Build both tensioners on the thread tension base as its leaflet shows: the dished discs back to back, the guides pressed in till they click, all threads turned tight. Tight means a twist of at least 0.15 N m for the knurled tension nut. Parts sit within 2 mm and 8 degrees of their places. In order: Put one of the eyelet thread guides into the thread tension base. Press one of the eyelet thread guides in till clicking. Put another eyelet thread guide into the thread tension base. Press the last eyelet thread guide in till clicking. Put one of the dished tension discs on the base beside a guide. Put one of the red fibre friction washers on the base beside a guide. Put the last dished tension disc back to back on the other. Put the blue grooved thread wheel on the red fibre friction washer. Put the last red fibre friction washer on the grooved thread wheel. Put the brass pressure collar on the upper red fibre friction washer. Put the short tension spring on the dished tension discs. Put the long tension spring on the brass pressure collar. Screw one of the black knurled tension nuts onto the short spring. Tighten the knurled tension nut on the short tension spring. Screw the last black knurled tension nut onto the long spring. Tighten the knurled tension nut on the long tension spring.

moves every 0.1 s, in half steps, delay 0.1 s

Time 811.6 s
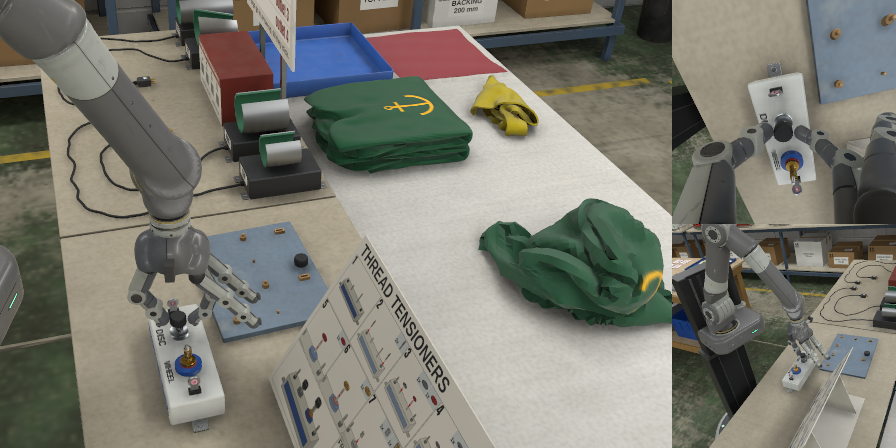C536 R445732499500600500598500519028t500473676i530620661m500524678r470622660e402582463

R500500500500394500500i500505496
R500500500500394500500r500501499e517506473
R500500500499392502500i500501499
R500500500500394500500i500501499
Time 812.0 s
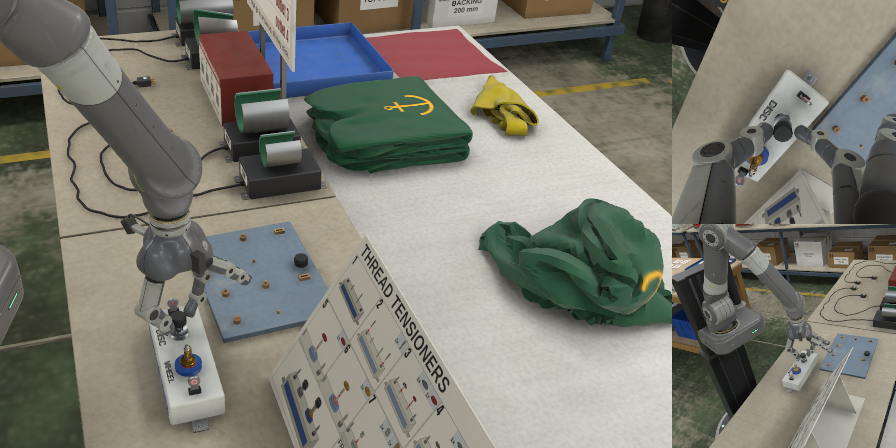C536 R445732499500600500552500586028t500473676i530624658m500524678r470624657e406582458

R500500500500394500500i500502498
R498500499500394500500
R500500500500394500500
R500500500500394500500
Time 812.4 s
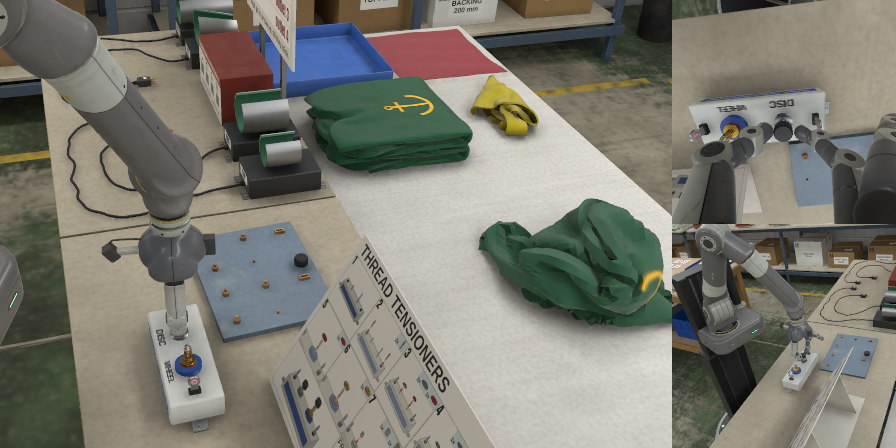C536 R445732499500600500471500596028t500473676i530623659m500524678r470624657e409584452

R500500500500394500500
R501500498500394500500
R499500497500394500500
R500500500500396500500t500504500i500502498m500497500
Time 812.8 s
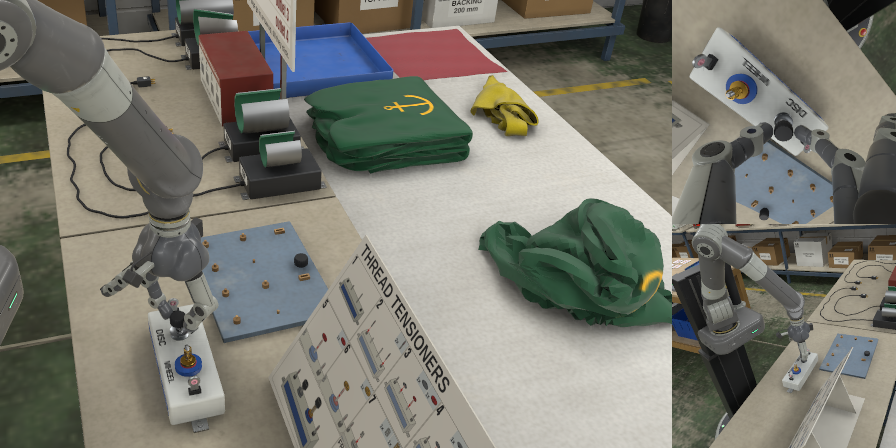C536 R445732499500600500410500543028t500473676i530623659m500524678r470624657e413586446

R500500500500406500500t500505500m500496500
R500500500500422500500t500501500m500500501
R500500500500454500500t500503499i500501499m500496499r500497503
Ri500497502m500494498r500493506
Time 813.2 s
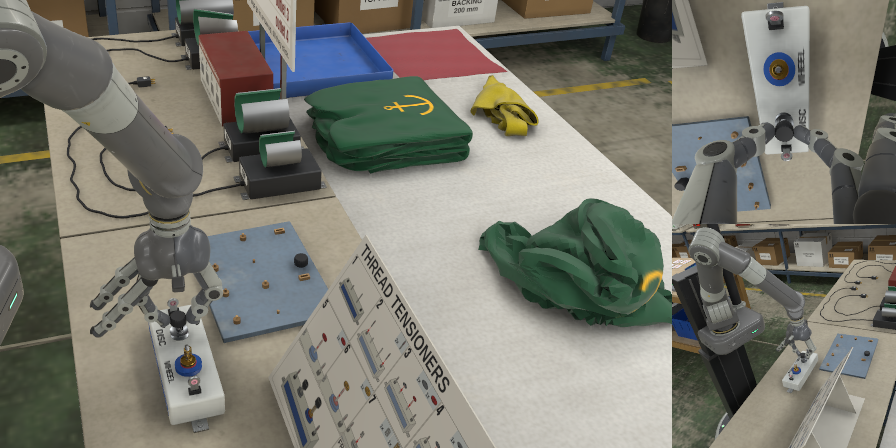C536 R445732499500600500404500473024t500476676i530622659m500523678r470624657e417589439

Rt500504499i500495504m500493498r500493506
Ri500496503r500492506
R500500500500506500500i500499501m500495499r500492506
R500500500500534500500r500492506
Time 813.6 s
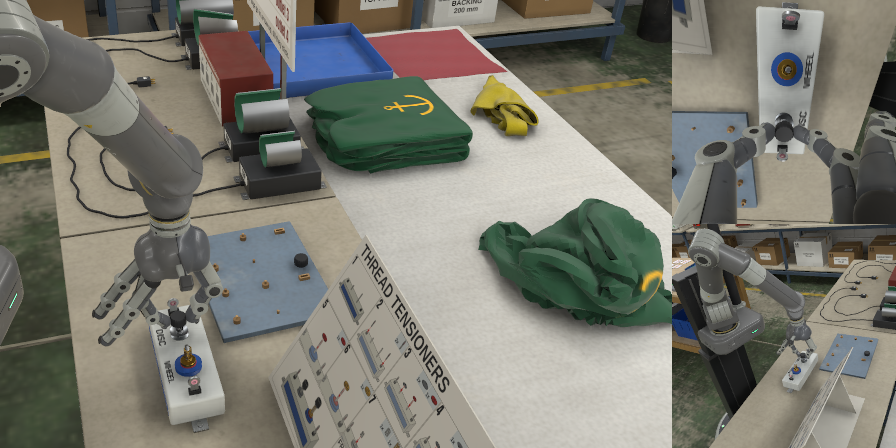C536 R445732499500600500406500467022t500476676i530614666m500522678r470617663e417590439

R500500500500568500500i500501499r500493505
R499500502500590500500
R499500502500602500500
R500500500500606500500i500498501
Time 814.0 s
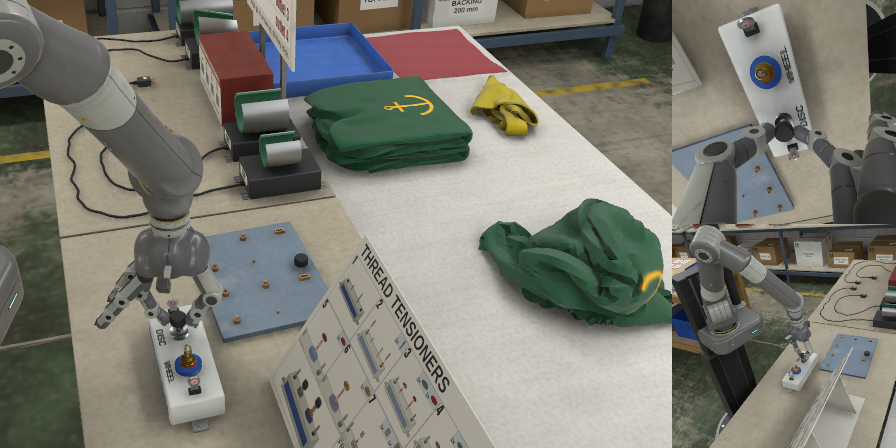C536 R445732499500600500401500512022t500476676i530613666m500522678r470609669e415587443

R500500500500608500500i500497502r500499500
R500500500500608500500i500496503
R500500500500606500500i500496503r500498501
R500500500500606500500e488494523
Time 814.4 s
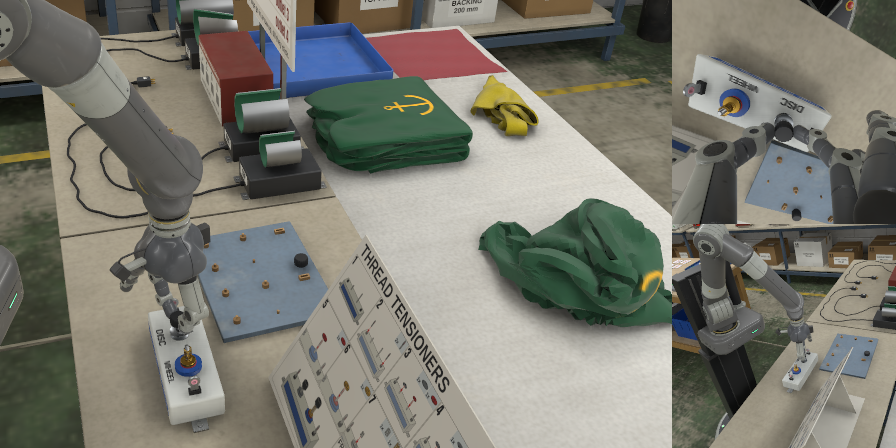C536 R445732499500600500442500582022t500476676i530611668m500521678r470607670e410585450

R502500501500606500500i500500499
R502500501500606500500
R502500501500606500500i500500499
R502500501500606500500i500497502
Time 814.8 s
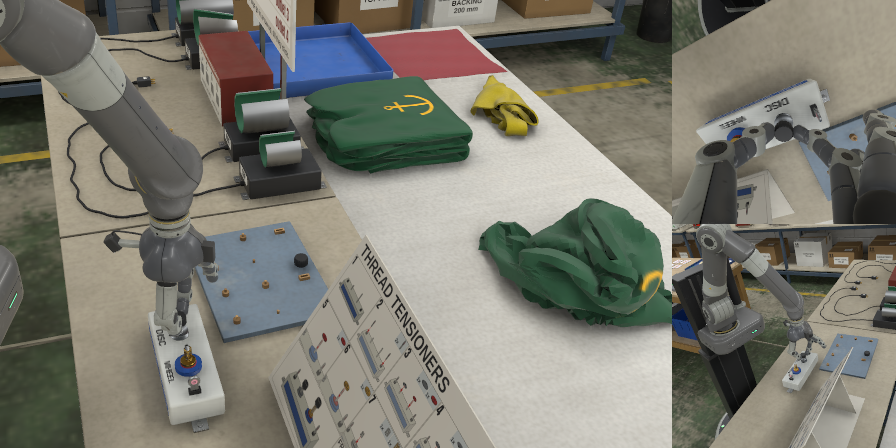C536 R445732499500600500521500598022t500476676i530608669m500521678r470606671e407583456

R500500500500606500500
R500500500500608500500
R500500500500608500500
R500500500500606500500
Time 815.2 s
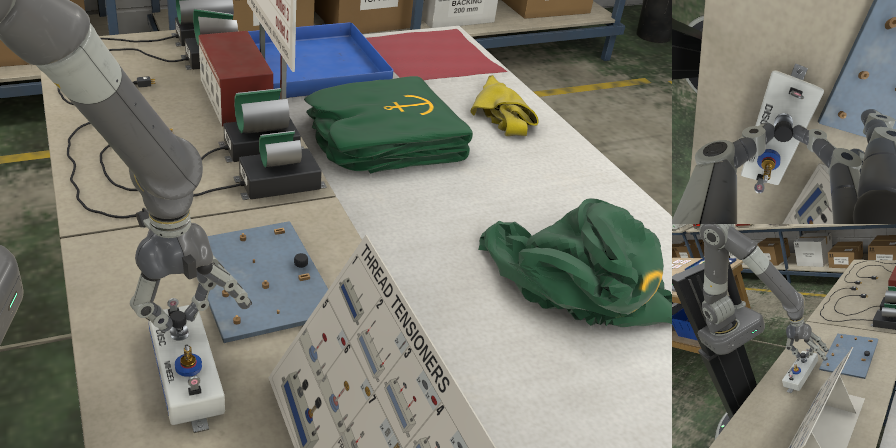C536 R445732499500600500586500550022t500476676i530606671m500521678r470606671e404582461

R500500500500606500500
R500500500500606500500
R500500500500606500500
R500500500500606500500
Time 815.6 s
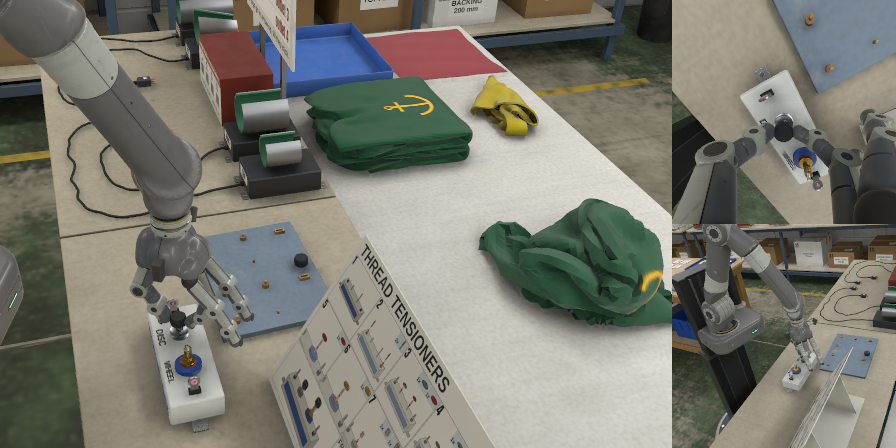C536 R445732499500600500595500470022t500476676i530606671m500521678r470606671e401581465

R500500500498606499500
R500500500498596499500
R500500500500578500500t500503499m500497499
R500500500500544500500t500501500m500499500
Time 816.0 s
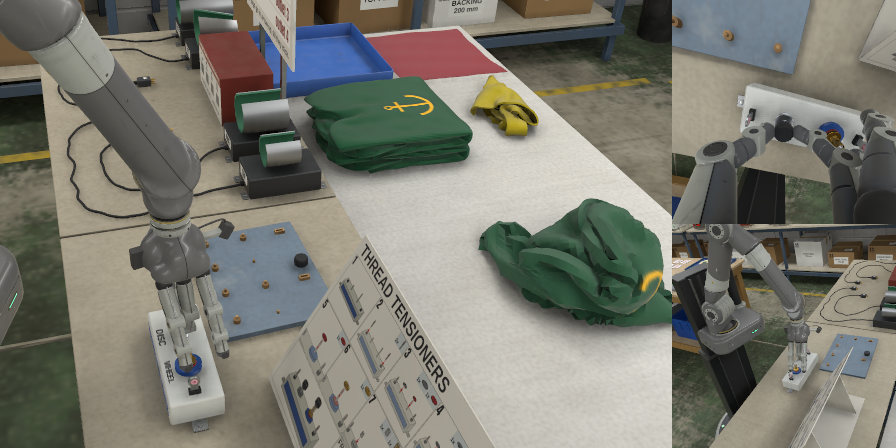C536 R445732499500600500545500411022t500476676i530605671m500521678r470606671e399581470

R500500500500508500500t500499500m500501500
R500500500500466500500t500497500m500502500
R501500498500432500500t500497500m500502500
R501500498500410500500
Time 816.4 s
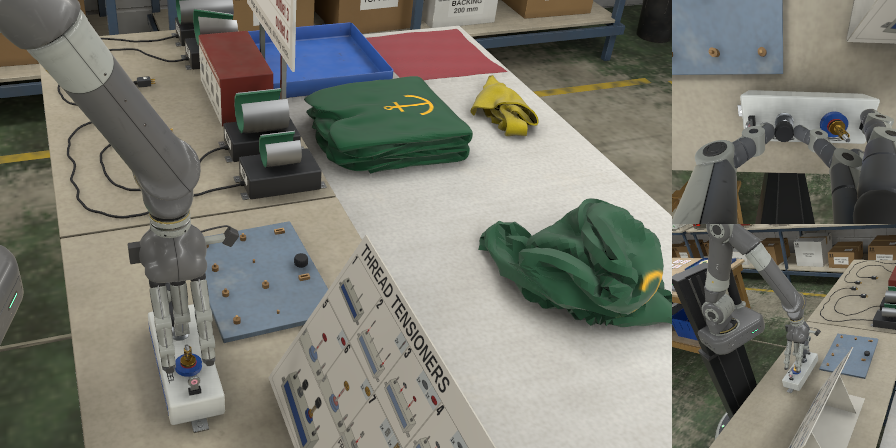C536 R445732499500600500537500407025t500475676i530605671m500523678r470606671e398581470

R500500500500398500500i500502499m500501500r500502499e515502476
R500500500500394500500i500510493r500510493
R500500500500392500500i500514490m500501500r500514490
R500500500500392500500i500514490r500514490
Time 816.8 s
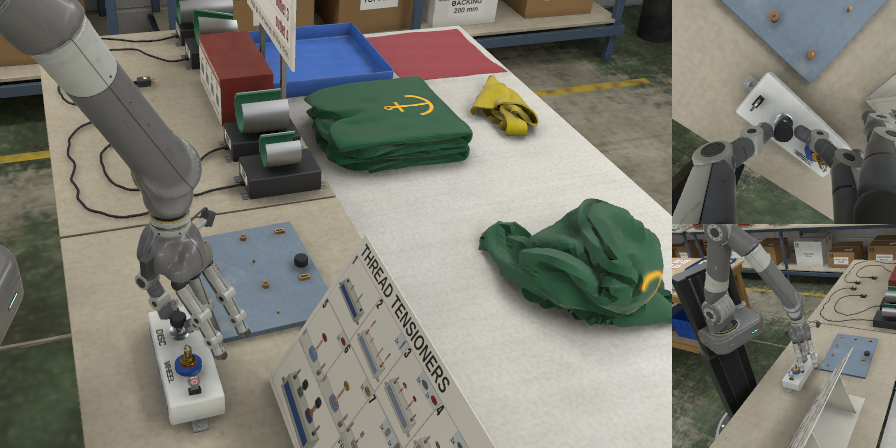C536 R445732499500600500591500458028t500473676i530608669m500524678r470609669e401581466

R500500500502394501500i500510492r500510493
R500500500502394501500r500505496
R500500500500394500500i500502498r500502498
R500500500500394500500i500505496
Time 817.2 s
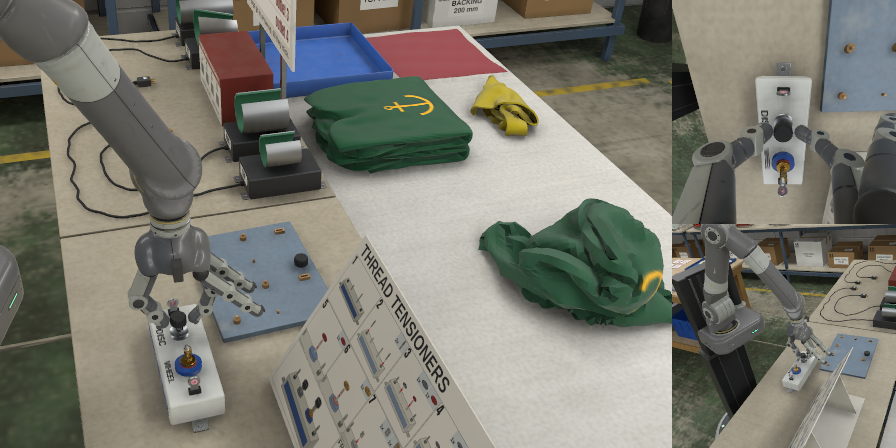C536 R445732499500600500592500539029t500473676i530621660m500525678r470623659e404582461

R500500500500394500500
R500500500500394500500i500503497r500503497
R498500499500394500500
R500500500500394500500
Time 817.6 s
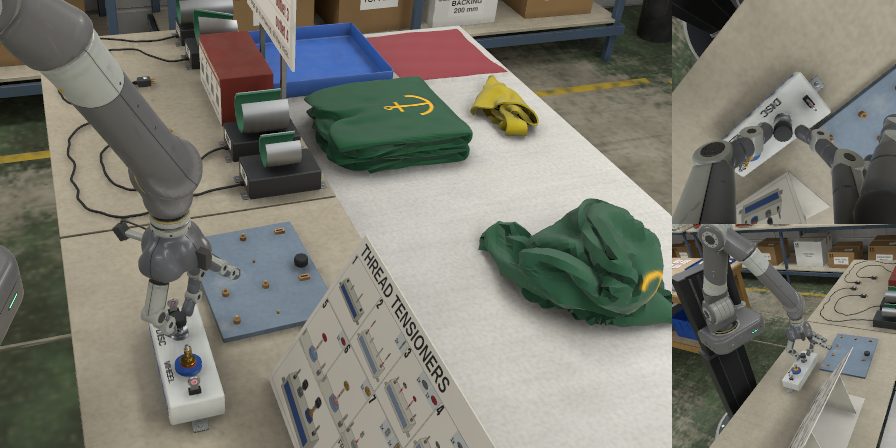C536 R445732499500600500533500594029t500473676i530625657m500525678r470622659e407583456

R500500500500394500500
R500500500498394499500
R498500499498394499500
R498500499500394500500e522514464
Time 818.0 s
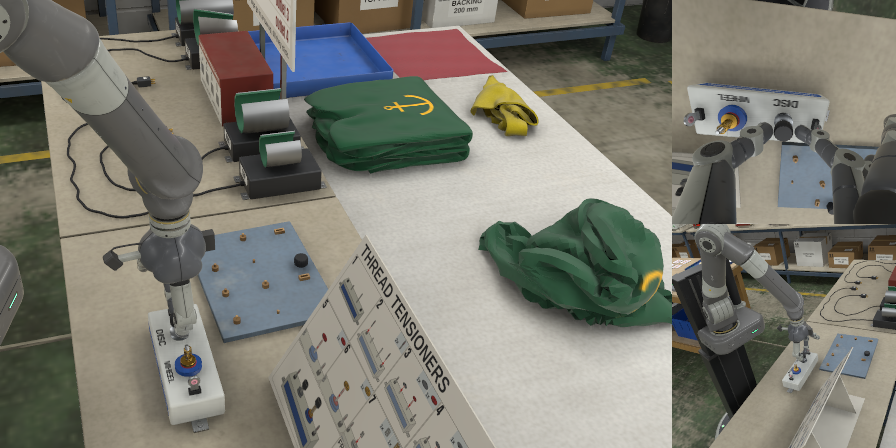C536 R445732499500600500452500588029t500473676i530625657m500525678r470622659e410584451

R501500498500394500500
R501500498500394500500
R500500500500396500500t500505500m500495500r500503498
R500500500500406500500t500503499i500499501m500495498r500502498
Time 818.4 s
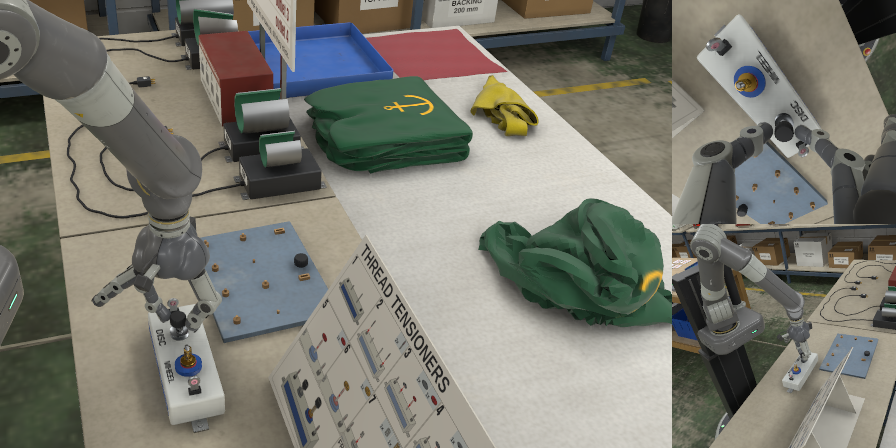C536 R445732499500600500403500524029t500473676i530625657m500525678r470622659e414587443

R500500500500422500500t500504499i500493506m500493498r500498502
R500500500500454500500t500501499i500500501m500498499r500501499
Rt500504499i500497502m500494499r500497502
Ri500493505r500495504
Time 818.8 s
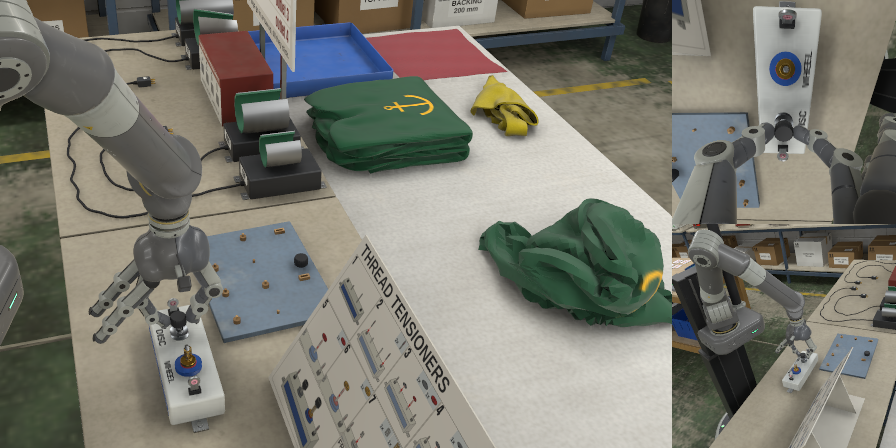C536 R445732499500600500406500467023t500475676i530621660m500522678r470623659e418590438

Rr500492506
R500500500500506500500i500493505r500492506
R500500500500534500500i500494504r500492506
R500500500500568500500i500494504r500492505
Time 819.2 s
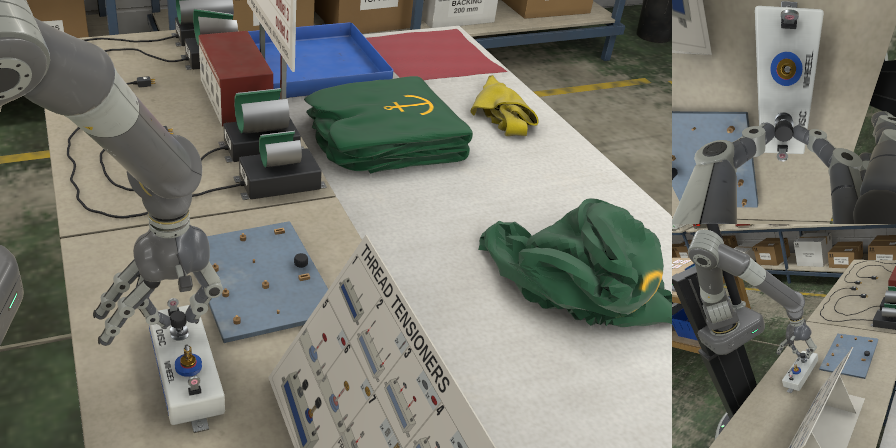C536 R445732499500600500405500468022t500476676i530615665m500521678r470615664e418590438

R500500500500590500500i500495504m500494498r500493505
R500500500500602500500i500496503r500495503
R500500500500606500500i500496503
R500500500500606500500
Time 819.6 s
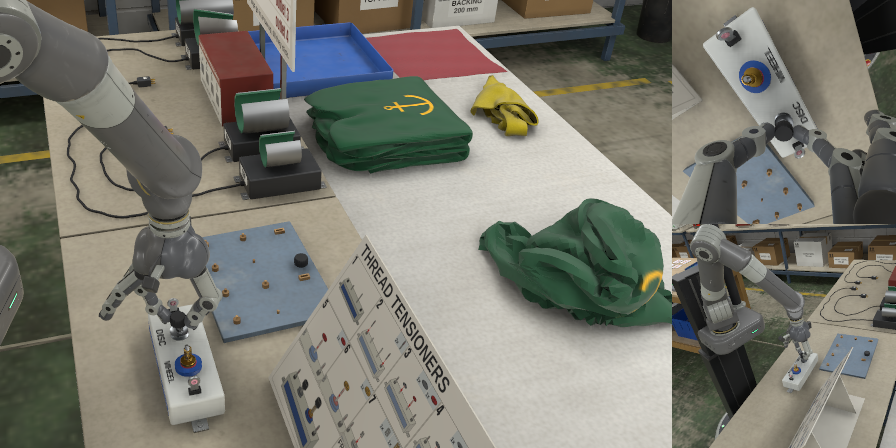C536 R445732499500600500405500532022t500476676i530609669m500521678r470607670e414587444

R500500500500608500500
R500500500500608500500
R500500500500606500500
R500500500500606500500
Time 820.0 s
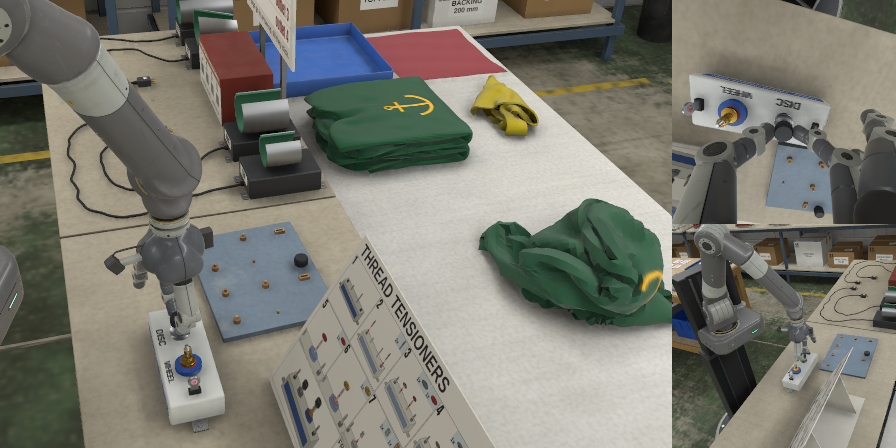C536 R445732499500600500460500592022t500476676i530606671m500521678r470606671e410584451

R500500500500606500500
R500500500500606500500
R500500500500606500500
R500500500500606500500
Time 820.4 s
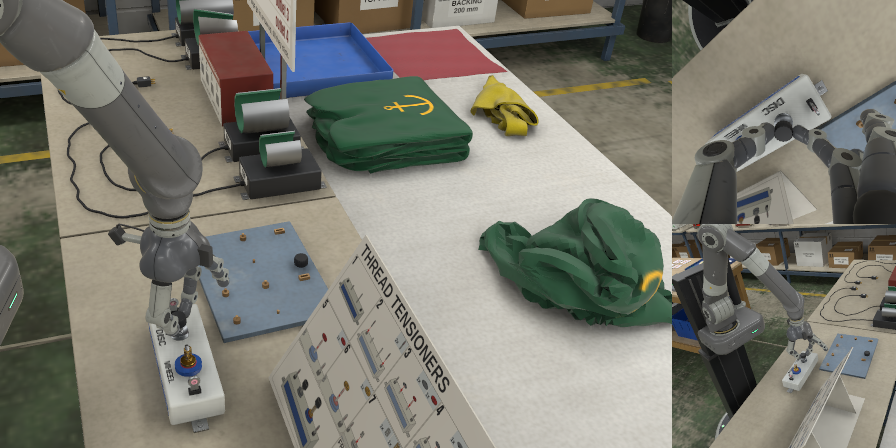C536 R445732499500600500541500591022t500476676i530606671m500521678r470606671e406583457

R500500500500608500500
R500500500500608500500
R500500500500606500500
R500500500500606500500
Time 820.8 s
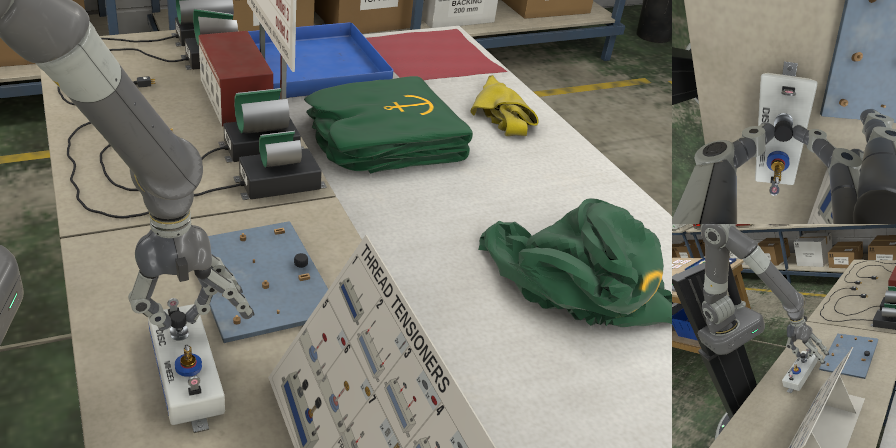C536 R445732499500600500595500531022t500476676i530606671m500521678r470606671e403582462

R500500500501606498500
R500500500501606498500
R500500500500606500500
R502500501500604500500
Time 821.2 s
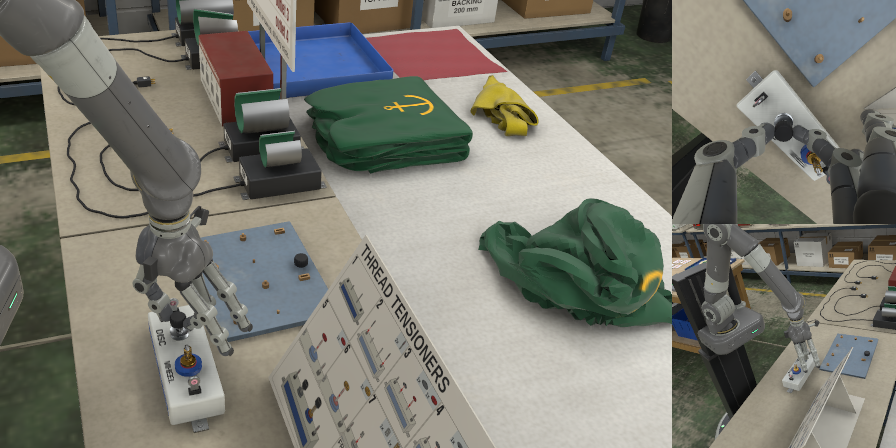C536 R445732498500600500587500451022t500476676i530606671m500521678r470606671e400581466

R502500501500596500500
R500500500500578500500t500503499m500496499
R500500500500544500500t500501500m500499500
R502500501498508499500t500499500m500501500
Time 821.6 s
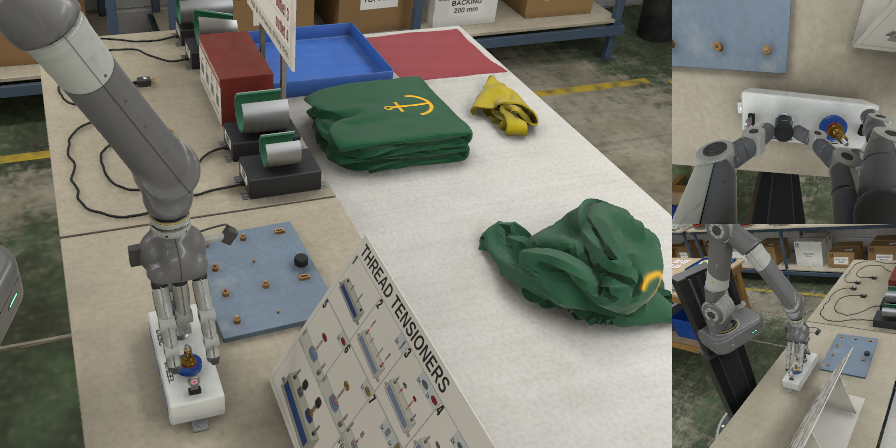C536 R445733498500600500532500405022t500476676i530606671m500521678r470606671e398581470

R502500501498466499500t500498500m500502500
R500500500500432500500t500497500
R501500498500410500500t500498500e515500476
R500500500500396500500t500499500i500502499m500501500r500502499
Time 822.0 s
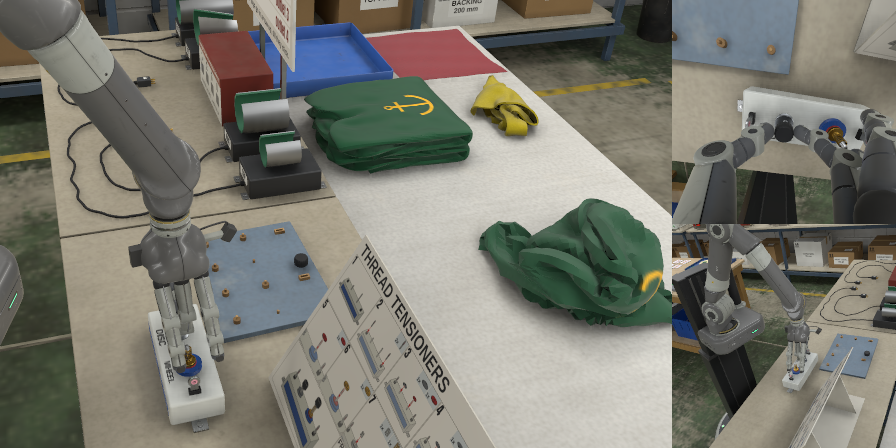C536 R445732499500600500551500414026t500474676i530606671m500523678r470606671e399581470

R500500500502392501500i500510493r500510493
R500500500502394501500i500514490m500501500r500514490
R500500500500394500500i500514490m500501500r500513490
R500500500500394500500i500509493r500509493
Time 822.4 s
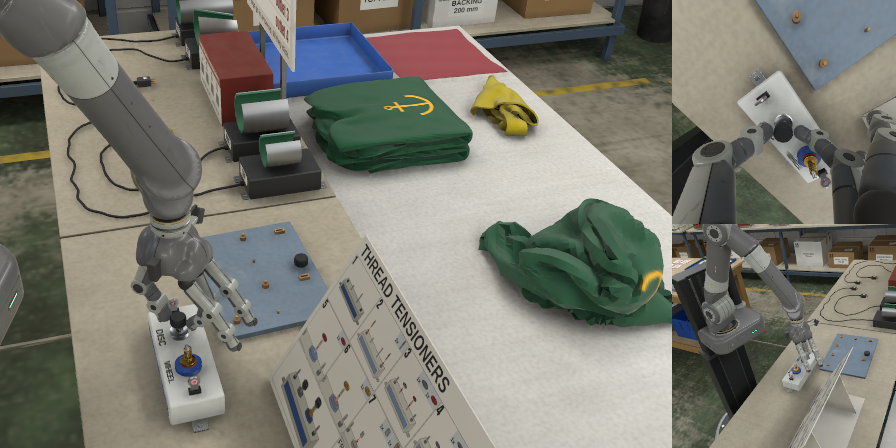C536 R445733499500600500598500478028t500473676i530614665m500524678r470614665e402581464

R500500500500394500500i500505496r500506496
R500500500500394500500i500503497
R498500499500394500500
R500500500500394500500
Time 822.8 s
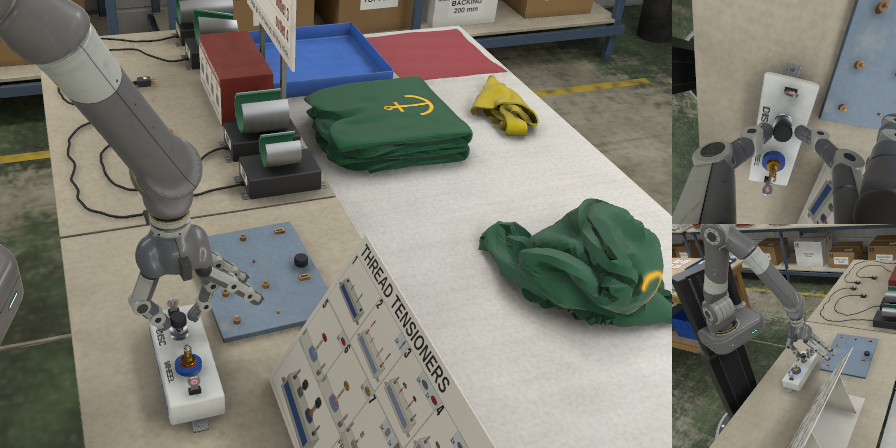C536 R445733499500600500582500557028t500473676i530624658m500525678r470624657e405582460

R500500500500394500500i500504497
R500500500500394500500
R500500500500394500500i500503497
R500500500500392500500r500500499
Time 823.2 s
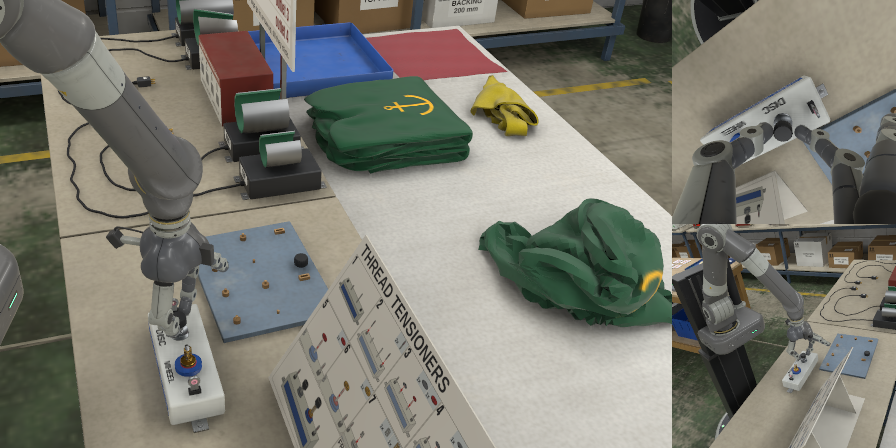C536 R445732499500600500513500599028t500473676i530624658m500525678r470624658e408583455

R498500499498394499500
R498500499498394499500r500501499
R500500500500394500500
R501500498499394502500
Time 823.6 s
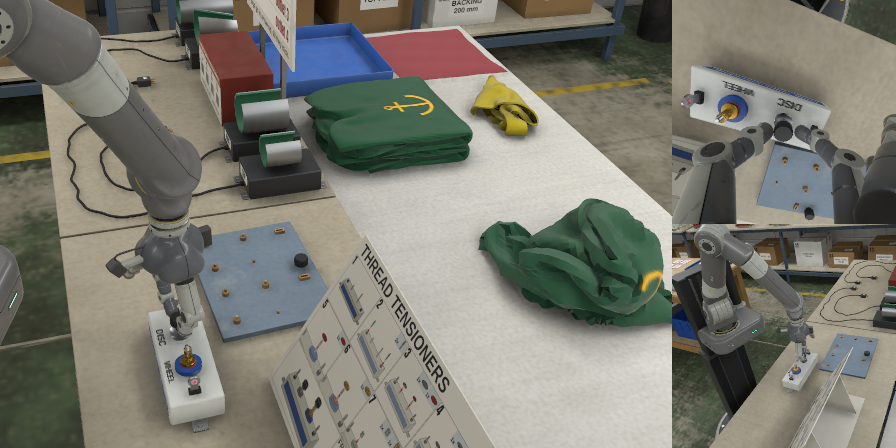C536 R445732499500600500435500576028t500473676i530625657m500525678r470624657e411585449

R501502498500394500500
R500500500500396500500t500504500m500495500e523518462
R500500500500406500500t500502500i500499501m500496499r500499501
R501500498500422500500t500504499i500493506m500493498r500493506
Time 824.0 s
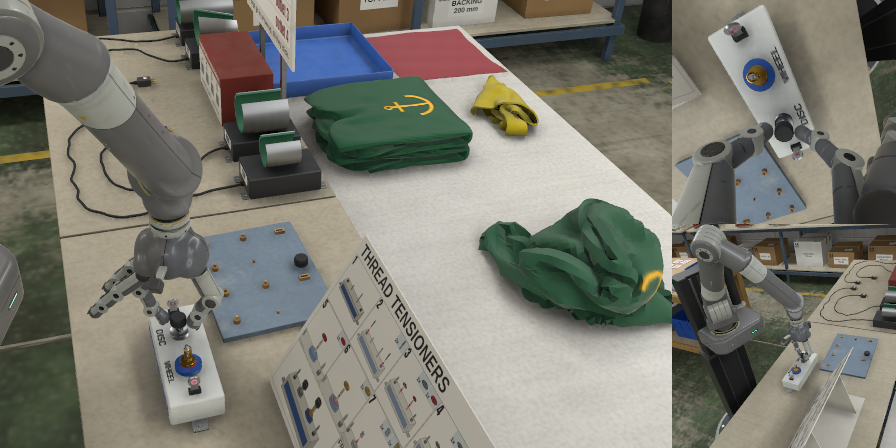C536 R445733499500600500400500504027t500474676i530625657m500524678r470625657e416588442

R500500500500454500500t500501500i500501500m500498500r500500501
Rt500504499i500498502m500494498r500498502
Ri500494505m500494498r500494505
Rm500493498
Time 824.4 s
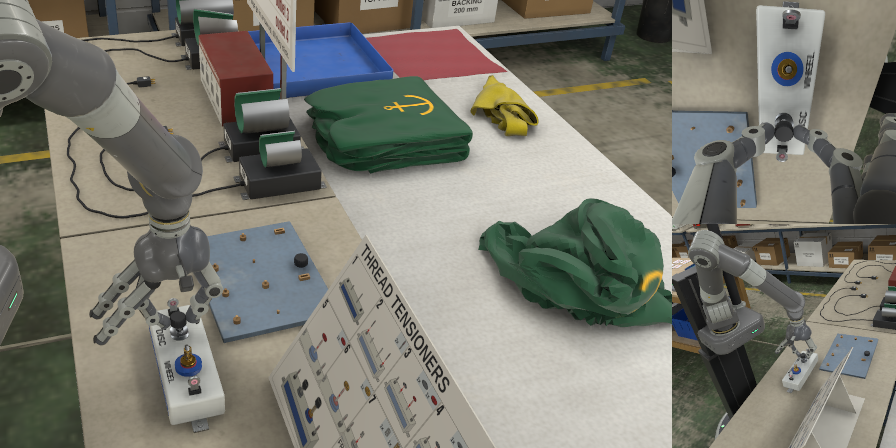C536 R445733499500600500406500466023t500476676i530623659m500522678r470622659e418590438

Rt500505498i500494505m500490497r500493505
R500500500500500500500t500513495i500496503m500479492r500495503
R500500500500504500500t500521492i500496503m500468485r500494504
R500500500500532500500t500523490i500495504m500464482r500492505
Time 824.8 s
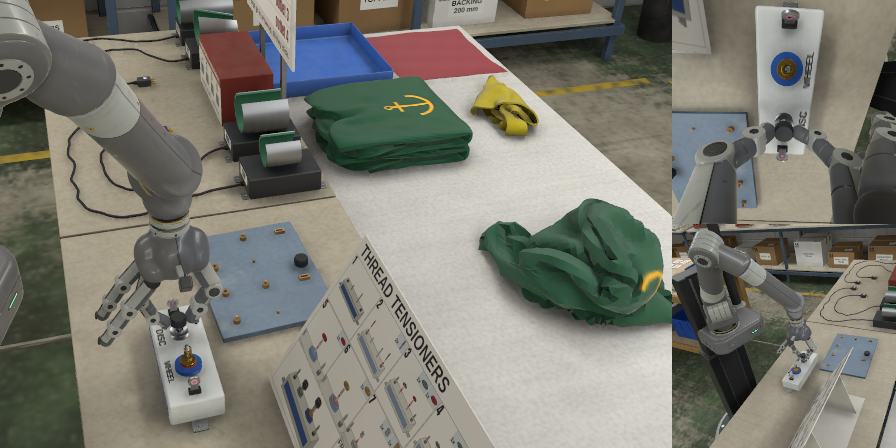C536 R445733499500600500406500467020t500477675i530615665m500521678r470614666e418590438

R500498500500562500500t500523490i500493504r500492505
R500498500500582500500t500523490r500492505
R500500500500594500500i500496503r500492505
R500498500500598500500i500493504r500492504
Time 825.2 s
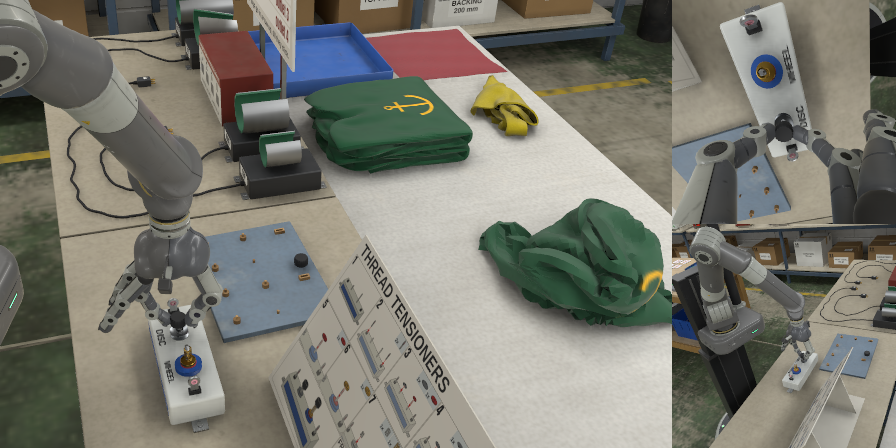C536 R445733499500600500400500508019t500478675i530607670m500520677r470605671e416588442

R500498500500598500500
R500500500500598500500i500498501
R500498500500598500500i500498501r500497501
R500498500500598500500
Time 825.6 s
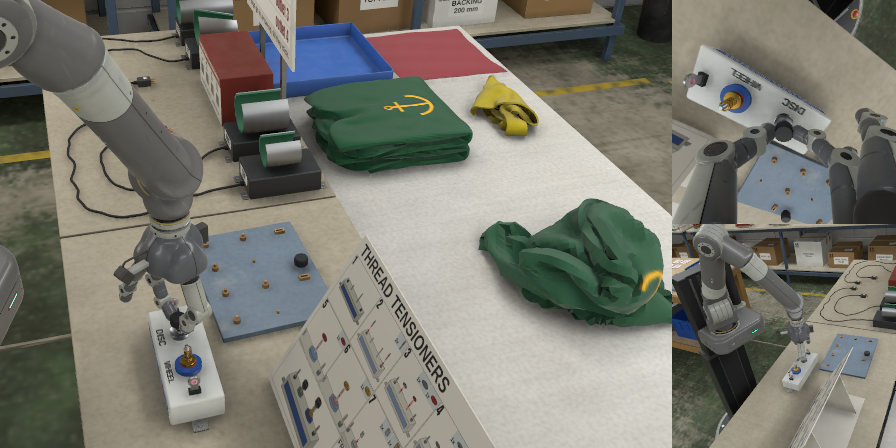C536 R445733499500600500434500575019t500478675i530601674m500520677r470597675e412585448

R500500500500598500500
R500498500498598499500
R500498500500598500500
R502500501500598500500
